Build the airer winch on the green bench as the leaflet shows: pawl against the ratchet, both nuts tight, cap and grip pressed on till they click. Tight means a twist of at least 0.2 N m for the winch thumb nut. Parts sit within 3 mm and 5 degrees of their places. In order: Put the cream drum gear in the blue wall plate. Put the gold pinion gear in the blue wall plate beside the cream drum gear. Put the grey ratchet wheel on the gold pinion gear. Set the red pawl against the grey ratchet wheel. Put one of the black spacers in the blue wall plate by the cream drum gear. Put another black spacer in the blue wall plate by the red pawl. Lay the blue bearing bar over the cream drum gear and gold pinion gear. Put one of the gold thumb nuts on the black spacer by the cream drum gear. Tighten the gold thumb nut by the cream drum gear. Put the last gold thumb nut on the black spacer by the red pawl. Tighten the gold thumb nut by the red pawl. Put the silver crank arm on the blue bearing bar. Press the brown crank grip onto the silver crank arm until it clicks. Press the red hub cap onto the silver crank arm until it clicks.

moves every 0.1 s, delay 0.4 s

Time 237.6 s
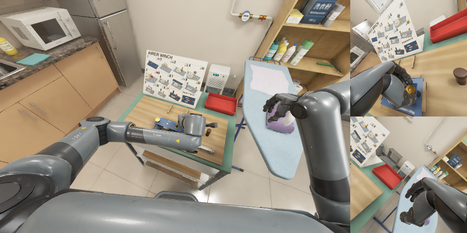C553 R598596329499600501525500597038t517519624i526574625m506574625r487540567e605605236 L512635337498600499521500402024t516476623i525436625m506435625r487460566e429590304

L499499499499556499500t500485496i500506498m500508497r500500497
L499500499498555499500r500500497
L499500499498548499500e497455511
L498500500499540499500r500500497
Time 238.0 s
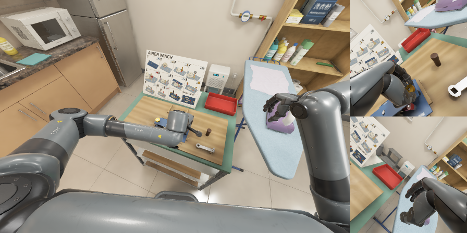C552 R599595329499600501525499597038t517519624i526574625m506574625r487540567e605605236 L513635336497600499453498412019t518472623i525437624m506437624r487460564e414580305

L498500501499536499500
L498500501499535500500
L498500502499534500500t500487496r500499498e517497509
L499500502499535500500e512518504
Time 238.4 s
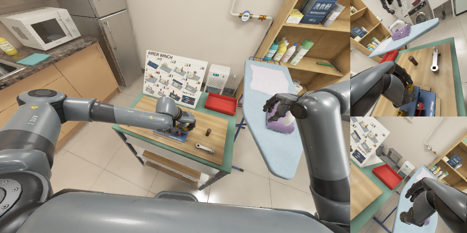C553 R599596329499600501525500597038t517519624i526574625m506574625r487540567e605605236 L512635336497600499405497468018t517471623i525437624m506437624r487460561e407563307

L499500501499541500500
L499500501498550500500m500509497r500499499
L499500501498555500500
L499500501498555500500
